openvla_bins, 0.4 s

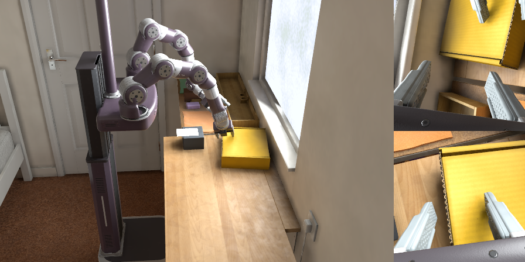R 150 19 2165, 18 41 89, 98 -11 -14, 68. L 142 -115 2235, 74 66 -12, -56 71 42, 76. Base. Camera 1209, 0 -86 -51

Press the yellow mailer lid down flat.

115 129 126 128 124 126 174 128 128 128 128 128 128 207 128 128 128
